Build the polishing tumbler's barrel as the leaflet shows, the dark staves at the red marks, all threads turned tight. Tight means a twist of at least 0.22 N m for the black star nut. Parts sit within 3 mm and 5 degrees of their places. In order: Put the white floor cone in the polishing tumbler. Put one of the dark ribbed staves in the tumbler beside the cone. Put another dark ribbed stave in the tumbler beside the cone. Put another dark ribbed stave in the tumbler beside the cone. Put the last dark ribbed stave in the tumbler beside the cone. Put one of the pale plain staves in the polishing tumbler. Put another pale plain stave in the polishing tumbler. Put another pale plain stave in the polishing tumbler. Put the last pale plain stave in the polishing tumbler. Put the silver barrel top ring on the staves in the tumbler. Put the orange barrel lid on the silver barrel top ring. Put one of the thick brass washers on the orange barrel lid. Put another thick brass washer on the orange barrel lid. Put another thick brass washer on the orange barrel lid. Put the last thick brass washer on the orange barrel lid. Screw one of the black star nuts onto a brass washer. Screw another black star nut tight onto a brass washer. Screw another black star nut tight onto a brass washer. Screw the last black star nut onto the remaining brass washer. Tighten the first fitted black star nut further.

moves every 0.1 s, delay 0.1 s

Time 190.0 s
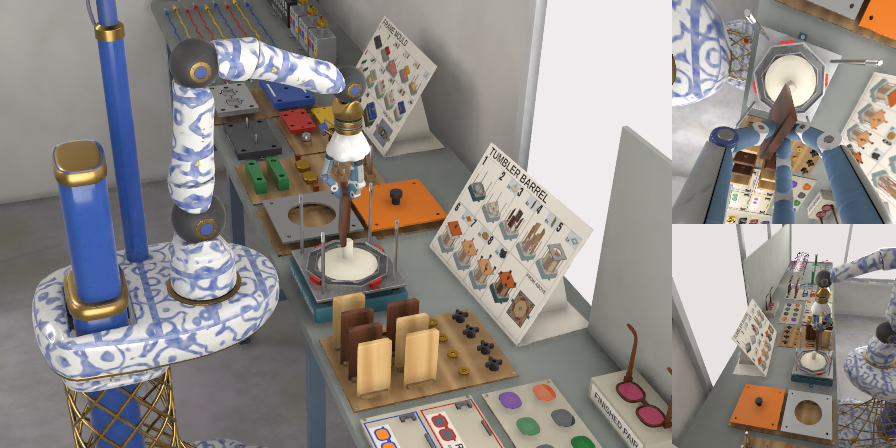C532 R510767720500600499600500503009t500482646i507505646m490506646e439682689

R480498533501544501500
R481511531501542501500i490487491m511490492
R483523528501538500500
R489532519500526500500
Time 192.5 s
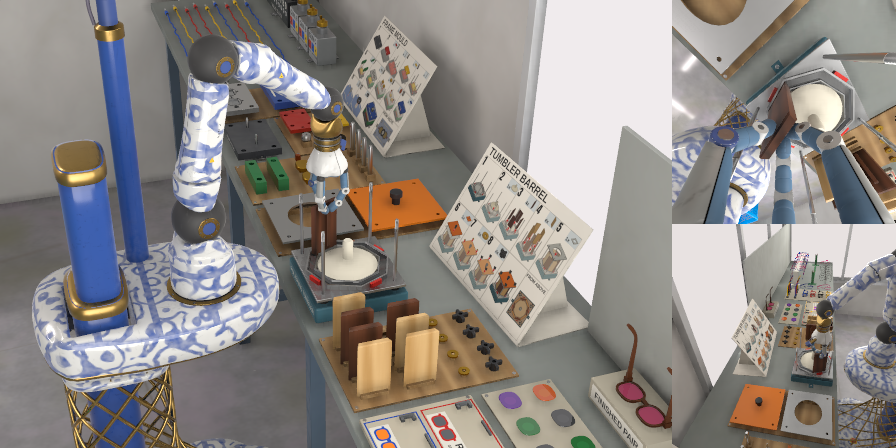C532 R500789739501600496566496425009t500482646i507504646m490505646e447683697

R500501500500501500500
Ri492487492m508490493
hold
hold
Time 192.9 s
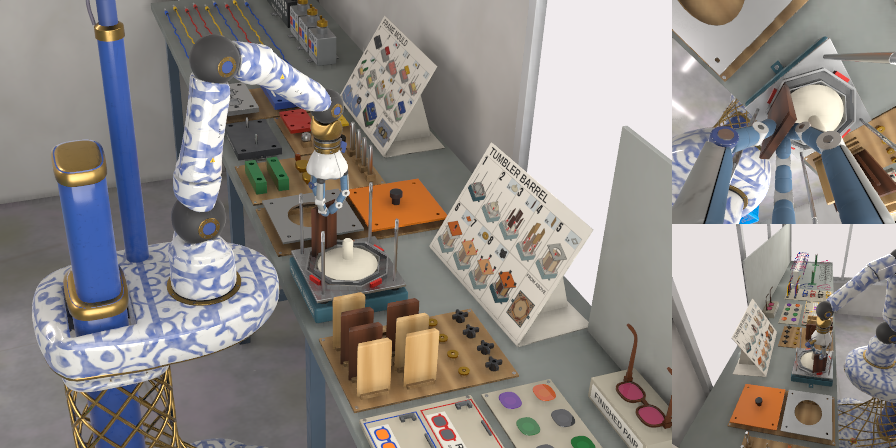C532 R500790739501600496566496425009t500481646i507504646m490505646e448683697

Rt500508496i496494496m504495497
R500500500t500501500i500500501m500500501
Rt500499500i501500500m499501500
Rt500498500i502501500m498501500
Rt500498500i502501500m497501500
Rt500498500i503501500m497501500
Rt500495500i510505500m493504501
Rt500496500i511505500
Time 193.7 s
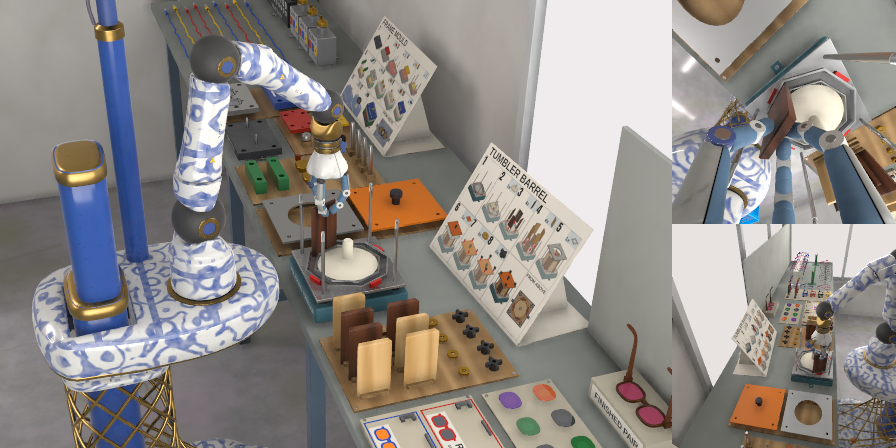C532 R500790739501600496566496425015t500478647i509506646m487507646e448683697

Rt500499499i508504500
Rt500502500m498502500
Rt500503500
hold
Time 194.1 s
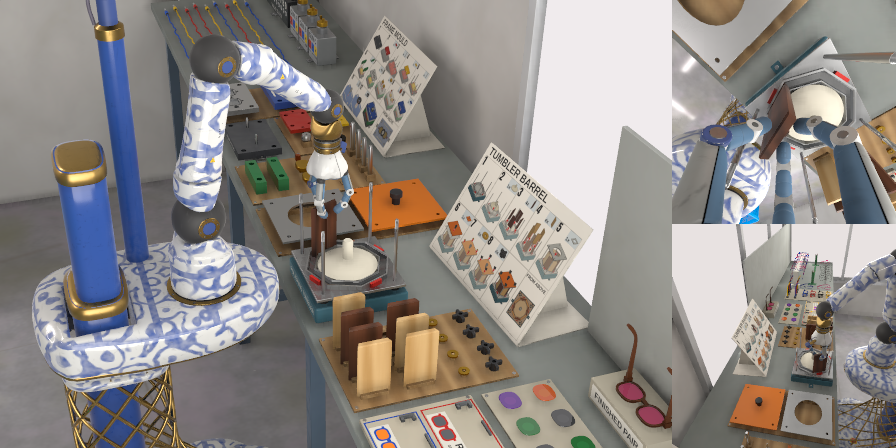C532 R500790739501600496566496425028t500476646i519511646m482510647e448683697

hold
hold
R500494500t500497500i503502500m497502500
R500487499500499500500
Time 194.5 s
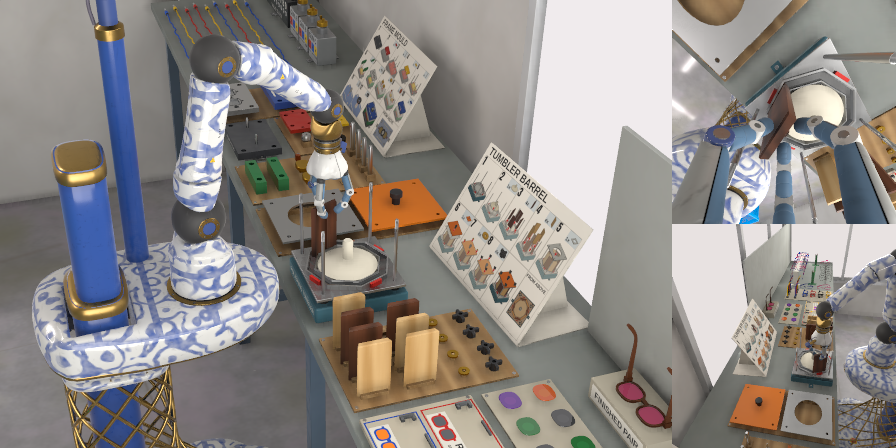C532 R500790739501600496566496425028t500478647i519511646m481511647e448683697

R501477498500497500500
R503471494500494500500
R508477485500484501500
R513489475500473502500
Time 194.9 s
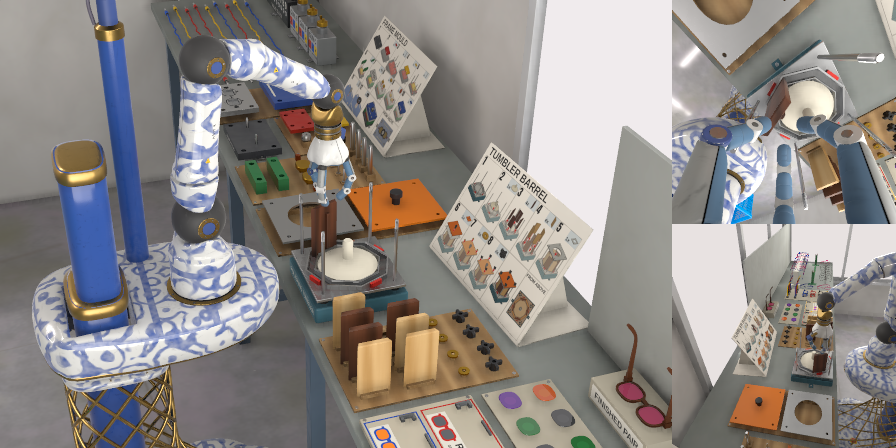C532 R501780737501600496572497431034t500475647i522513646m479513647e443682694

R518498467500464502500
R521504462500459501500
R521506461500457501500
R521506460500455501500
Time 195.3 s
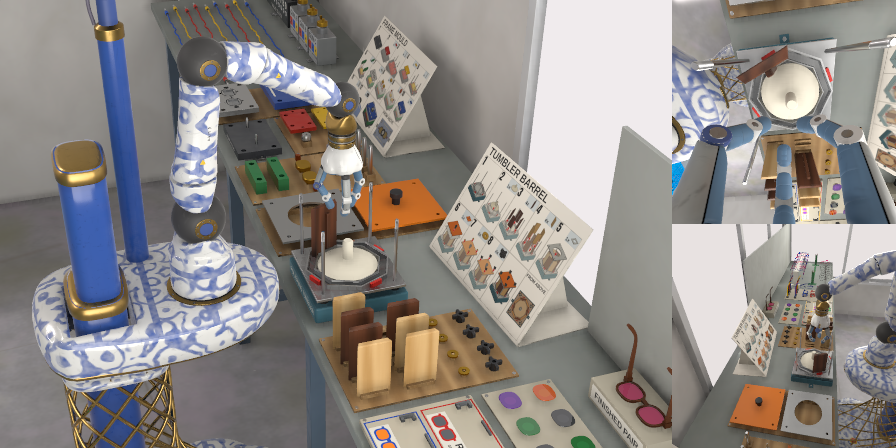C532 R509779722500600497598499479034t500475647i522513646m478513647e443682692

R522505460500455501500
R522505460499456501500
R522506460499455501500
R521506460500455501500
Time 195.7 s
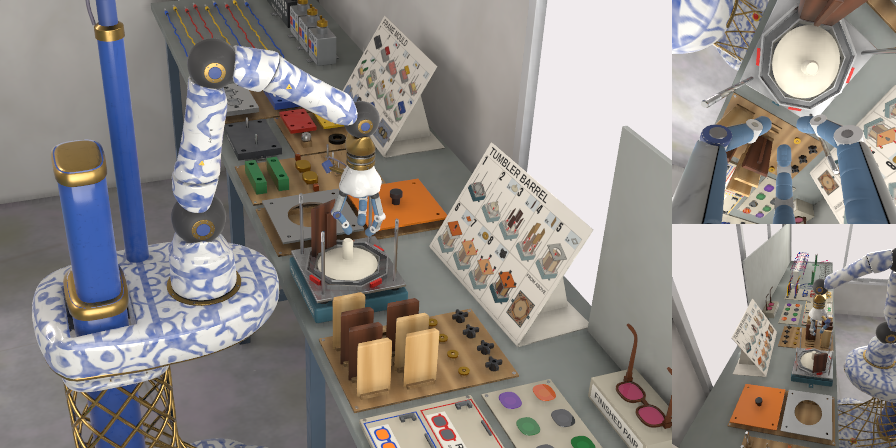C532 R519782705500600498589501546034t500475647i522513646m478513647e448683691

R521506460500455500500
R521506461500456500500
R521506461500455500500
R521506461500456500500
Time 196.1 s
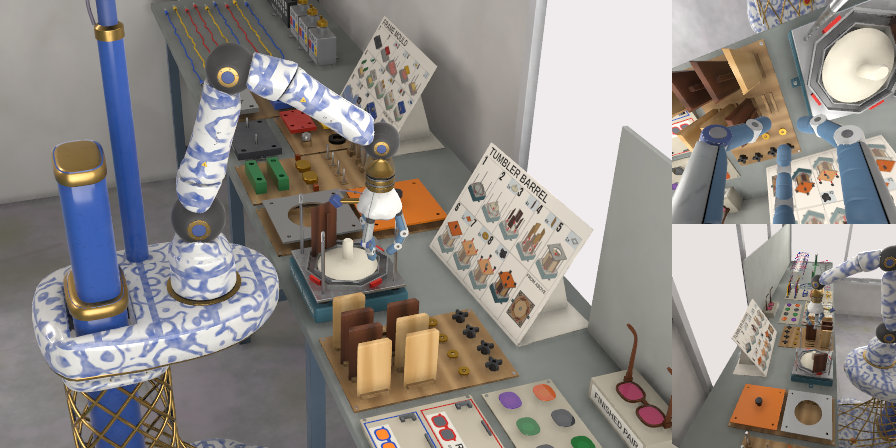C532 R529785687500600499540501592034t500475647i522513646m478513647e456684690

R521506462500457500500
R519508465500461500500
R514515473500470500500
R509521482500479499500
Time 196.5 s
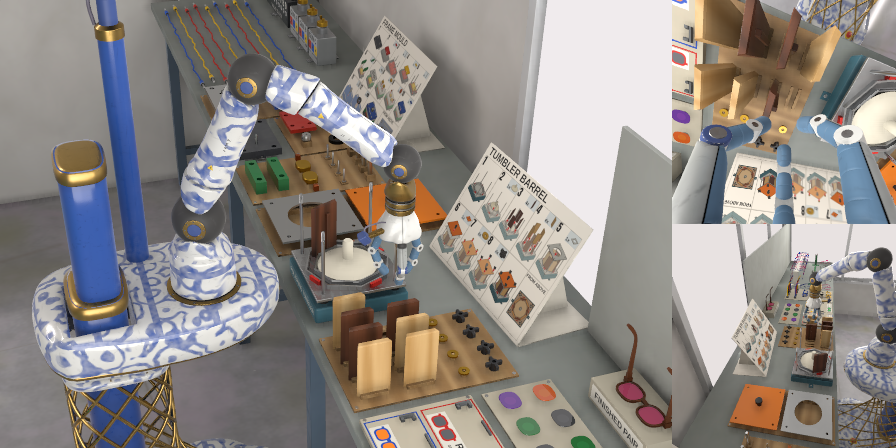C532 R539788671499600500480500598034t500475647i522513646m478513647e467688686

R505519491500489499500
R501514498
R500507501499499500500
R500502501
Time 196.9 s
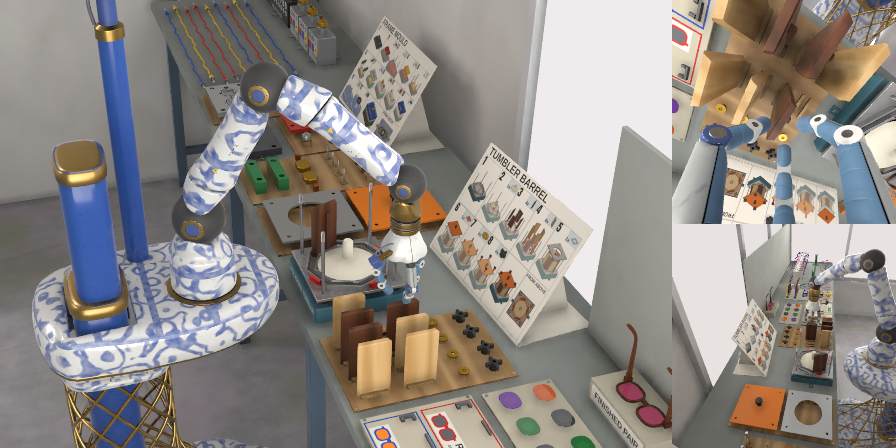C532 R540796668499600500466499594034t500475647i522513646m478513647e473691683

hold
R500500500
R500500500
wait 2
R500503500
R500508500500500499500
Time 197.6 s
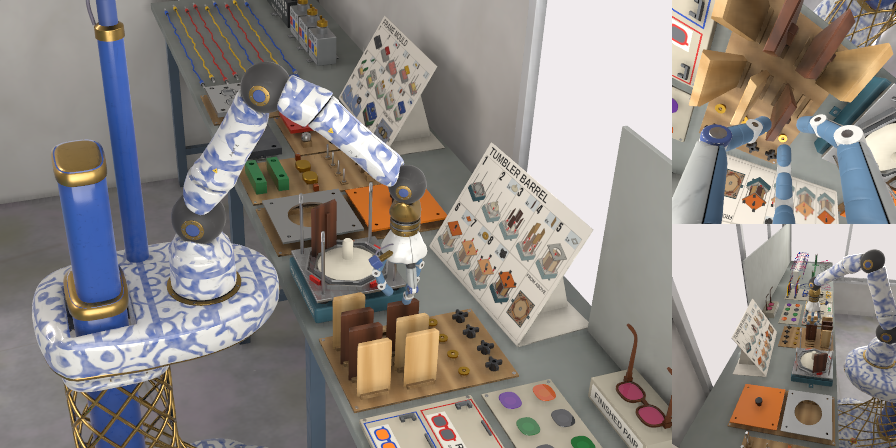C532 R541796668499600500466500594034t500475647i522513646m478513647e473691683

R500513500
R500516500
R500514500
R500509500
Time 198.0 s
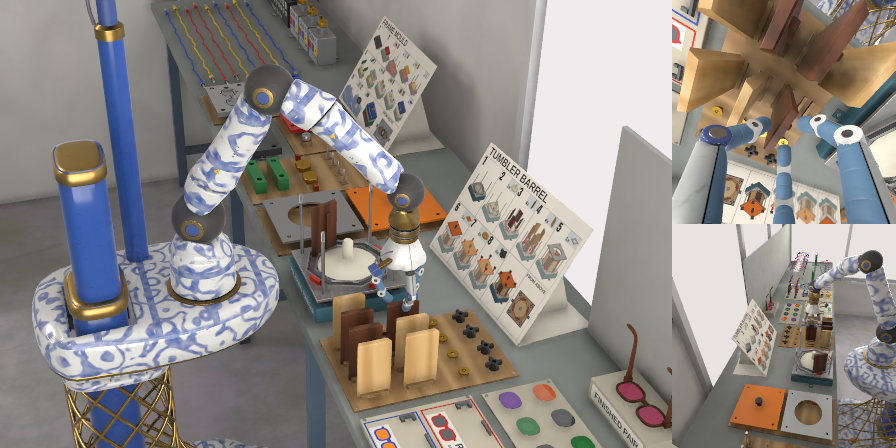C532 R541801668500600500466500594034t500475647i522513646m478513647e476692683

R500504500
hold
hold
Rt500505500i496498500m504497500
R500500500
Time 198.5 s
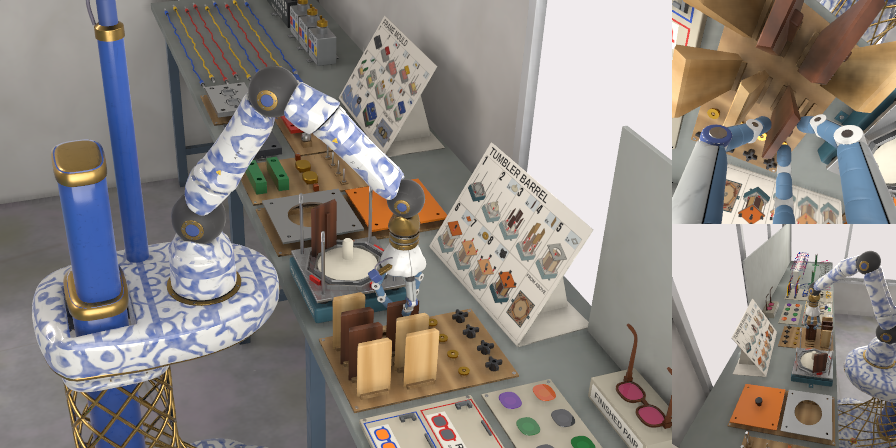C532 R541804668500600500466500594034t500475647i522513646m478513647e477693683

Rt500505500i496498500m504497500
Rt500505500i496497500m505498500
Rt500505500i496497500m504498500
Rt500505500i496497500m505498500
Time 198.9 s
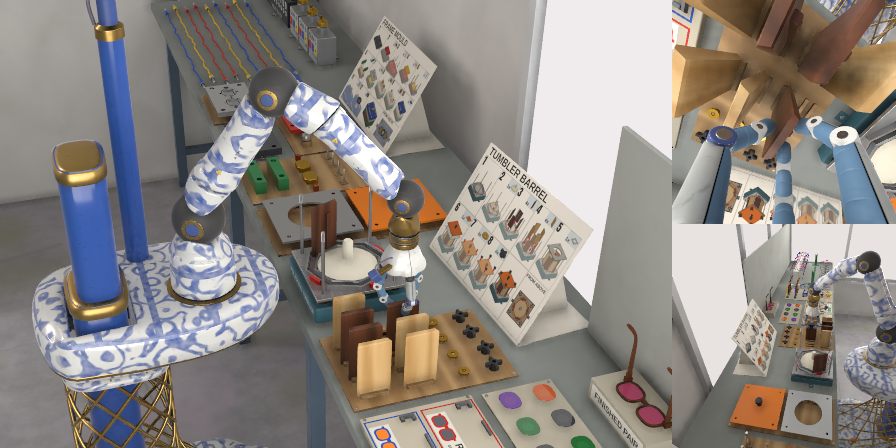C532 R541804668500600500466500594023t500481647i518510647m483510647e477693683

Rt500501500i496498500m505497500
Ri498499500m500499500
Rt500506497i494496497m505496497
Rt500512494i489493493m510493493
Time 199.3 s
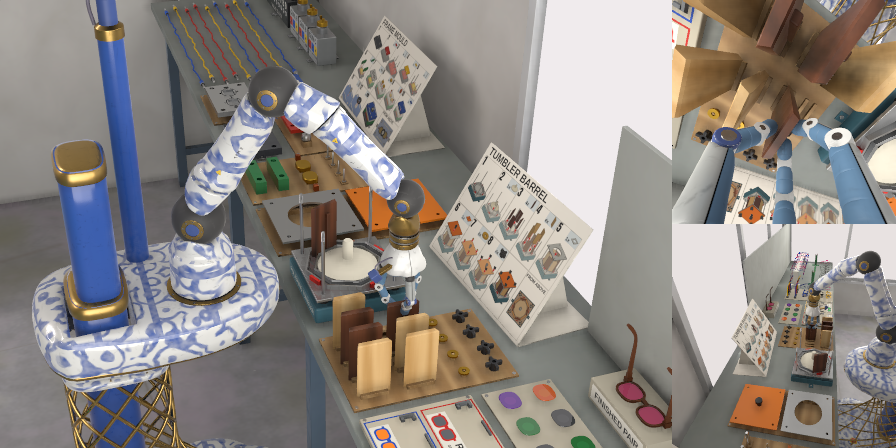C532 R541804668500600500466500594017t500483647i514509647m487508647e477693683

Rt500515492i485490490m515490490
Ri489491493m512490492
Rt500514493i492491494m509490493
Rt500513494i492490494
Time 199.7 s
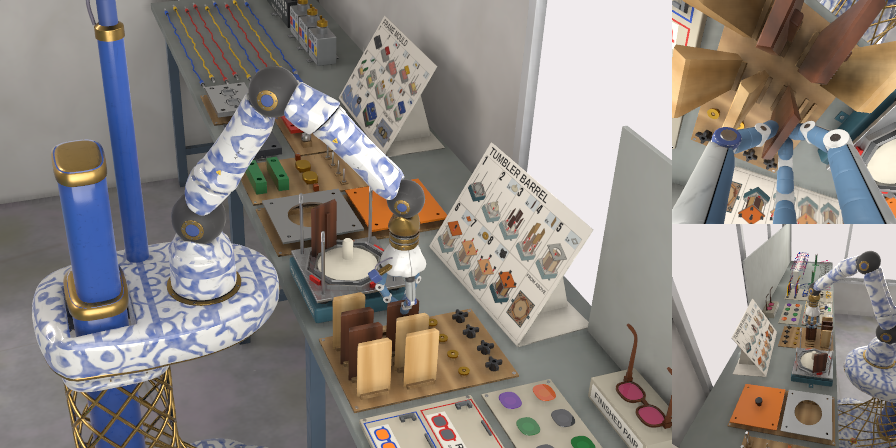C532 R541804668500600500466500594010t500485646i509508644m491508645e477693683

hold
hold
R500494500
R500486500i493489495m508489494
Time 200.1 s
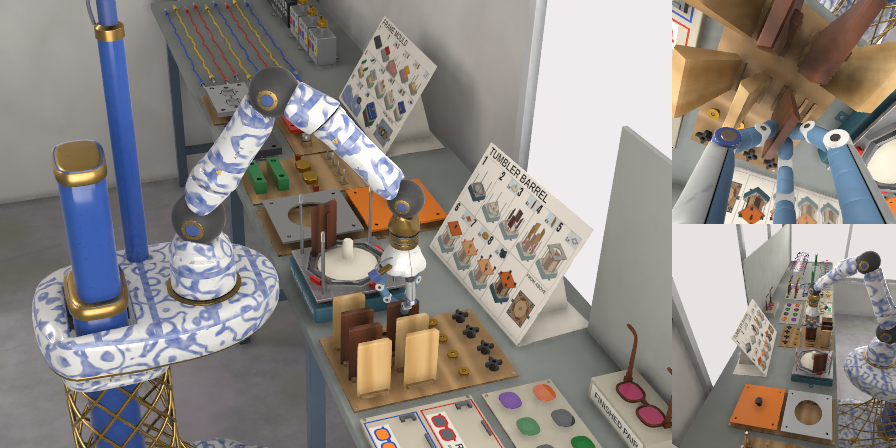C532 R541804668500600500466500594010t500484646i509508644m491508645e477693683

R500474500
R500463500
R500451500
R500444501501502500500
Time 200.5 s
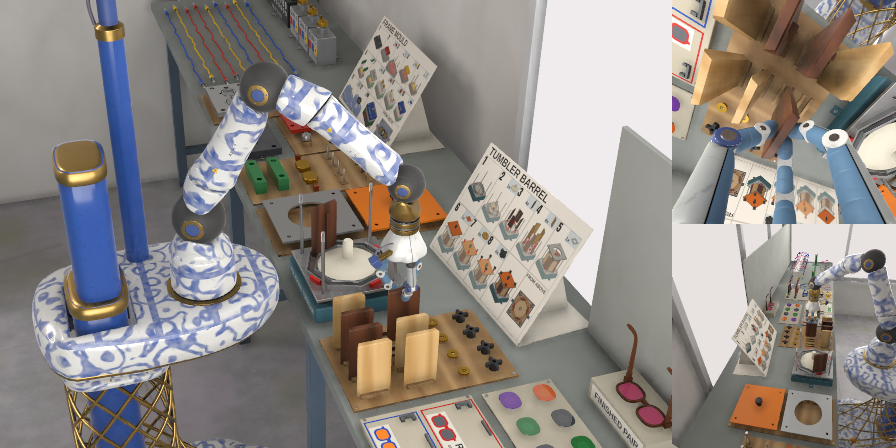C532 R541793668501600500466500594010t500484647i510507645m491507645e472690683

R499441504501508500500t500515493i494489494m507489494
R498442509500516501500
R497448516500528501500
R496456522500538500500i495490495m506489495
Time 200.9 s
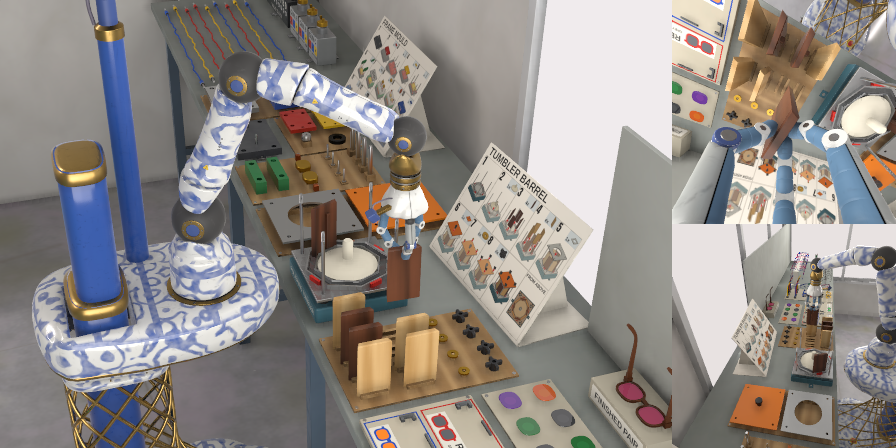C532 R540768670501600500478500598010t500484647i510506645m491506645e462686685

R496467524501543500500
R496476525501544501500
R496481525501545501500t500516492i496490495m505489495
R495486525501545500500
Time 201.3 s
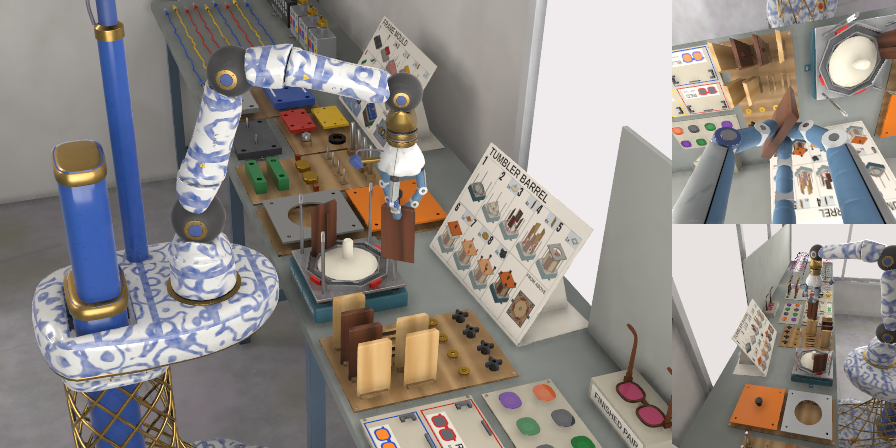C532 R538751682501600500547500588010t500483647i510506645m491506645e456684688

R495489525501545500500
R496491525501545501500
R496493525501545501500i497489496m504489495
R495495526500546500500
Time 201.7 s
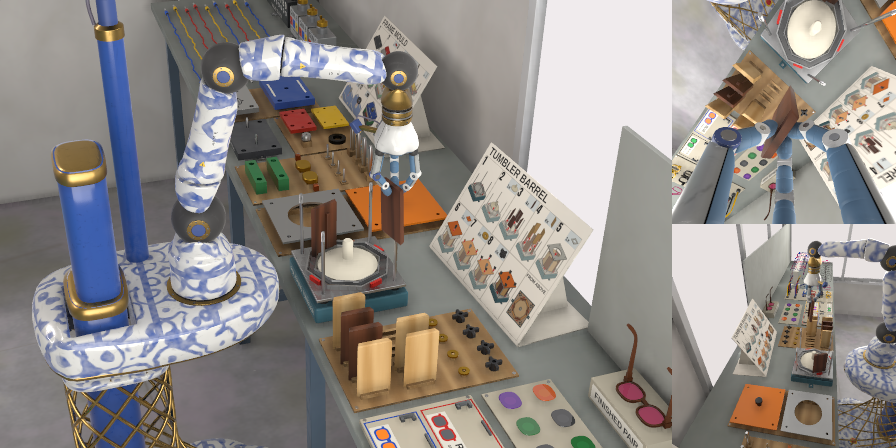C532 R536747691500600500589500546010t500483647i510506645m491506645e454684690

R495496525500545500500
R495496525501545500500
R496496524501544500500
R495495525500545500500
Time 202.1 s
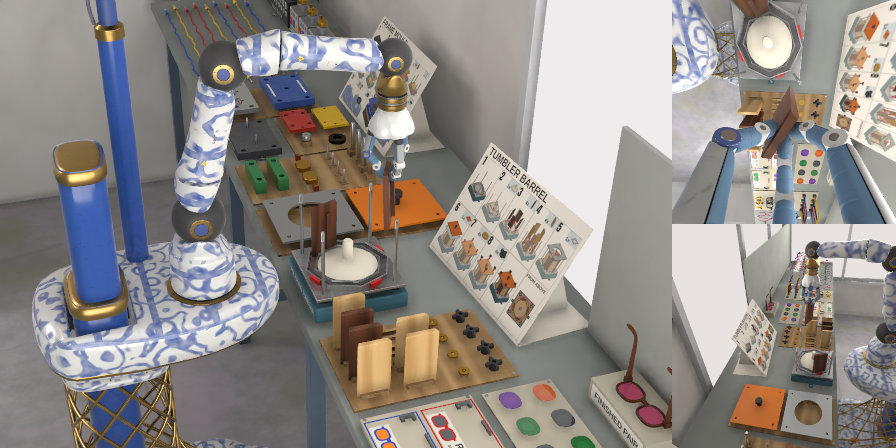C532 R533745702500600500598500479010t500483647i510506645m491506645e452683691

R495496525500545500500
R495497525501545500500
R495499524501545500500
R495501524501545500500
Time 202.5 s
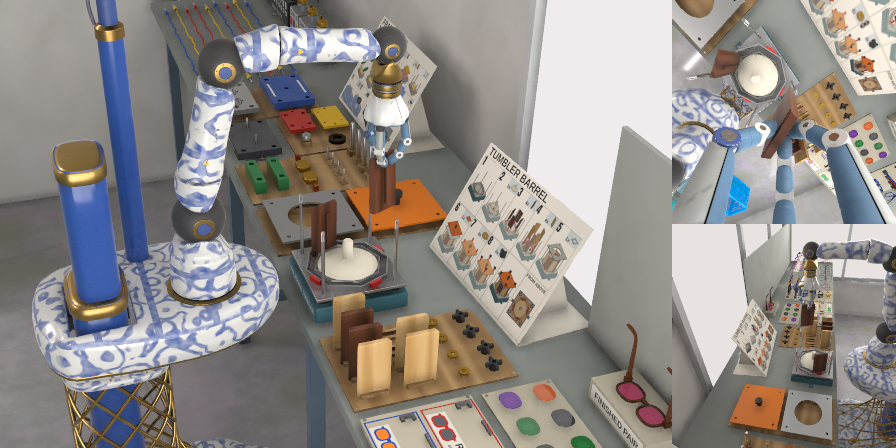C532 R531743714500600500562500421010t500483647i510506645m491506645e452683693

R496504525500545500500
R496506526500545500500t500517491i497490496m503489496
R495511525501545500500
R495516524501545500500
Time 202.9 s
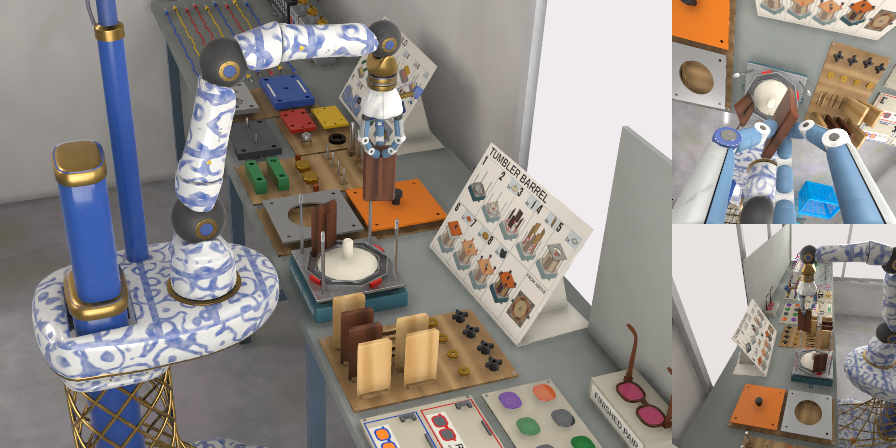C532 R528745725500600500497500400010t500483647i510506645m491506645e453684696

R496527524500544500500
R496539523500540500500
R497549516501528500500
R498553508501515500500
